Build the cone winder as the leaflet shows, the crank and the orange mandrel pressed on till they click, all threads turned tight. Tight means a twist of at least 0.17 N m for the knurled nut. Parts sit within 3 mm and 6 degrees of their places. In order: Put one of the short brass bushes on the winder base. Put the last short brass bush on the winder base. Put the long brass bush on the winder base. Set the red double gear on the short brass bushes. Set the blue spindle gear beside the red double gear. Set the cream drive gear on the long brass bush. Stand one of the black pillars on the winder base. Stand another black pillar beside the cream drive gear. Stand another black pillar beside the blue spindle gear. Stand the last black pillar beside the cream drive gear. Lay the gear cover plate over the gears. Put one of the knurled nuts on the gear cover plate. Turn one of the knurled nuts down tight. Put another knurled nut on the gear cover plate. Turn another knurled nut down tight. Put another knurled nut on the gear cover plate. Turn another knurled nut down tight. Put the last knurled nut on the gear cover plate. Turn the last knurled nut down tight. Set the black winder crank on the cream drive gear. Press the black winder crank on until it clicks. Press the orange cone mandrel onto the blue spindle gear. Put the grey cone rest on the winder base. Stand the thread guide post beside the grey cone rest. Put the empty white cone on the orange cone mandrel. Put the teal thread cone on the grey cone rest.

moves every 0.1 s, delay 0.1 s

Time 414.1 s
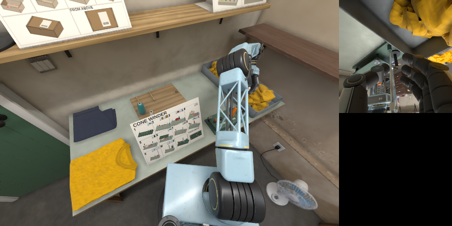C555 R646663416497582443595484472027t500474676i530523678m500524678r470524678e575583368

R498465497
R496456491503498499500
R492454485506496499500
R487461480507496499500
R487474477506496499500
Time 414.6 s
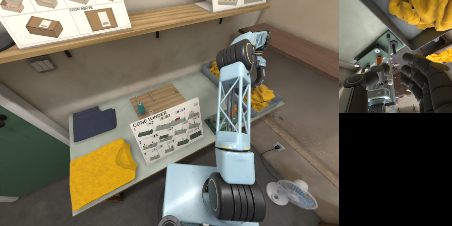C555 R644644413499585447595485474027t500474676i530524678m500524678r470524678e569569363

R489486479504497500500
R490491482503498500500
R494498489
R497501494
hold
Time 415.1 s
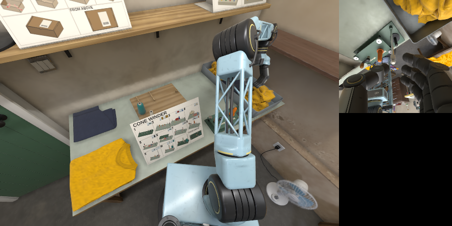C555 R639637403502589454596486477027t500474676i530524678m500524678r470524678e559553353

hold
hold
R499504500
R499510500500500499500
R500514500
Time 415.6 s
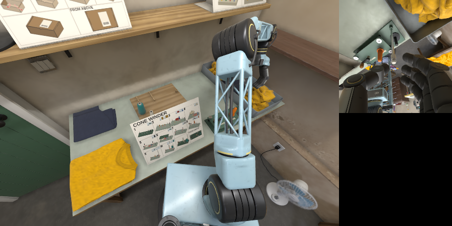C555 R638638403502589454596486477027t500474676i530524678m500524678r470524678e558553353

R500516500
R500512499
R500507499
R500503500
hold
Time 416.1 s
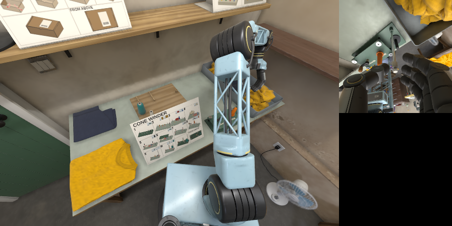C555 R638644403502588453596485477027t500474676i530524678m500524678r470524678e558555354

hold
Rt500502500i500498500m500498500r500498500
Rt500505500i500495500m500495500r500495500
Rt500505500m500495500
Rt500505500i500495500m500495500r500495500
Rt500505500i500495500m500495500r500495500
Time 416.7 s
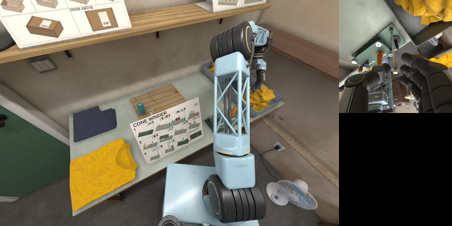C555 R638644403502589454596485477020t500477676i530521678m500521678r470521678e558555355

Rt500505500i500495500m500495500r500495500
Rt500505500i500495500m500495500r500495500
Rt500501500i500499500m500499500r500499500
Rt500503498i500500499m500498498r500500499
hold
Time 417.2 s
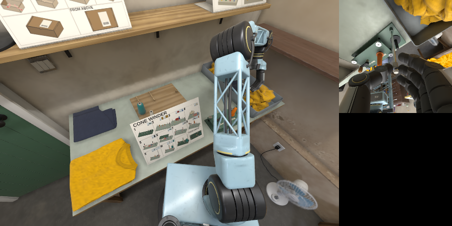C555 R638644403503589454596485477011t500482676i530515678m500516679r470515678e558555355

Rt500505499i500498500m500495499r500498500
R501499499t500504499i500498500r500498500
R502499499
R503499498
R503500498m500495498
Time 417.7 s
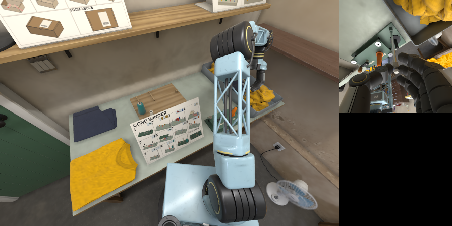C555 R639644402503589454596485477010t500484676i530513677m500516679r470513677e558555355

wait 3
Rt500502499m500498499
Rt500499500m500499500
Ri500501500m500501500r500501500
Rt500499500
Rt500499500i500502500m500501500r500502500
Rt500498500i500502500m500501500r500502500
Rt500495500i500506500m500505500r500505500
Rt500493500i500508500m500507499r500508500
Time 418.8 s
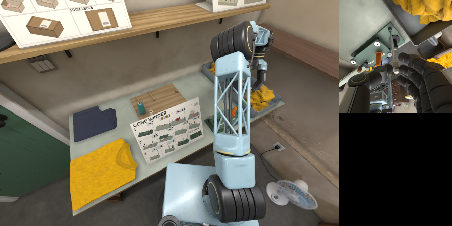C555 R639644402502589454596485477013t500482676i530515677m500518679r470515677e558555354

Rm500505499
Rt500496500
Ri500502501r500503501
hold
R500496500t500499500e497501501
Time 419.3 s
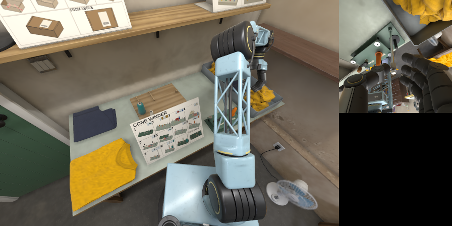C555 R639644402502589454596485477025t500475676i530522678m500524678r470523678e558555354

R500491500
R500487500
R500485500
R500488500
hold
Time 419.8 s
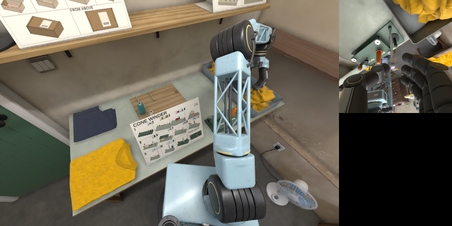C555 R639640402503589454596485477026t500474676i530523678m500524678r470524678e558554354

hold
hold
R499503499501499500500
R498507498502497500500
R497511497502497500500
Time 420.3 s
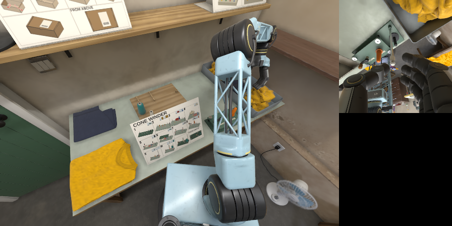C555 R639639402503589454596485477026t500474676i530523678m500524678r470524678e558553353

R497513498502497500500
R498512498
R499507499
R500503500
hold
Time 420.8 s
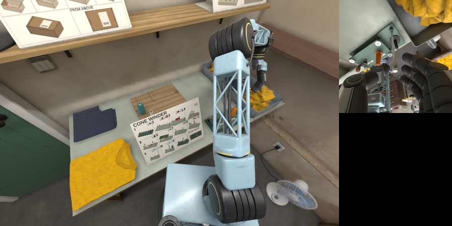C555 R638644401504590456597486480026t500474676i530523678m500524678r470524678e556552353

Rt500502500i500497500m500498500r500498500
Rt500505500i500494500m500495500r500494500
hold
Rt500505500i500494500m500495500r500494500
Rt500505500i500494500m500495500r500494500
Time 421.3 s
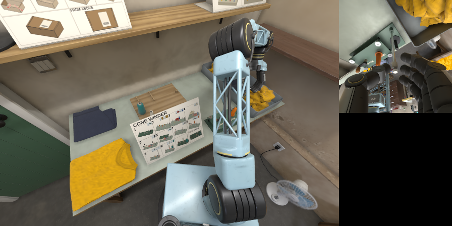C555 R638644401504590456597486480019t500478676i530519678m500520678r470519678e556552353

Rt500505500m500495500r500494500
Rt500505500m500495500
Rt500502499i500498499m500499499r500498499
Rt500502499i500498499m500498499
R501500500t500504499i500497499m500496499r500498499
R503500501t500504499
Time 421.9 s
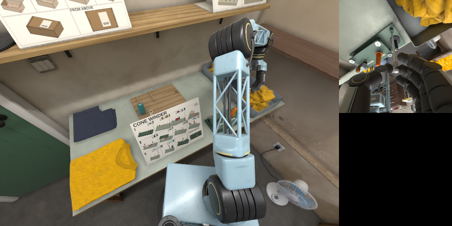C555 R638644401504590456597486480011t500482676i530512678m500516678r470512678e556552353

R504500502
R503500502
Ri500499500
hold
hold
Rt500502499m500498499
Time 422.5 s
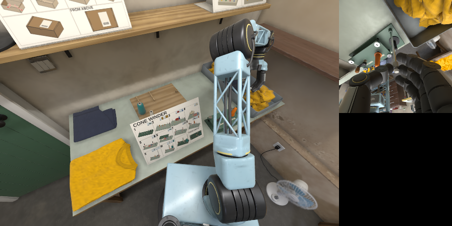C555 R639644402504590456597486480011t500483676i530510677m500517679r470511677e557553353

Rt500499500m500499500
Ri500501500m500501500r500501500
Rt500499500i500502500m500501500
Rt500499500i500503500m500502500r500502500
Rt500498500r500502500
Rt500495500i500506500m500505500r500506500
Rt500492500i500511501m500507500r500510501
Rt500494500m500505500r500510501
Rt500496500m500502500
Ri500503500m500500499
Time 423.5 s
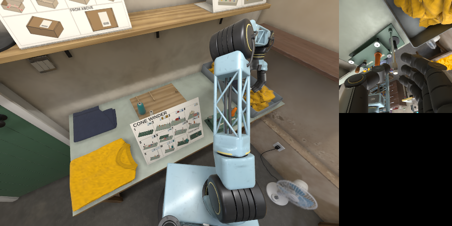C555 R639644402504590456597486480025t500475676i530521678m500524679r470522678e557553353

hold
R500497500
R500491500
R501486500
R500485500
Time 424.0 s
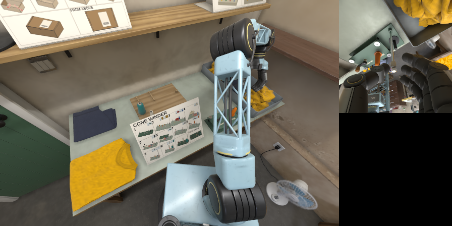C555 R639642402505590456597486480026t500474676i530523678m500523678r470523678e557552353

R500489500
hold
R500499500
hold
hold
R499503498500498500500
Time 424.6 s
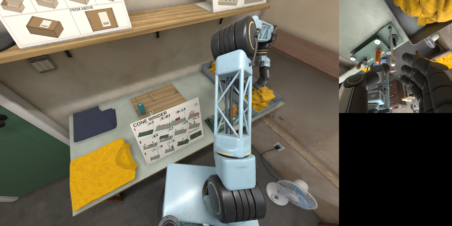C555 R639638402504590456597486480026t500474676i530523678m500523678r470523678e557551352

R498507497500497501500
R497511497501497501500
R498513498501497500500
R499511498
R499507499
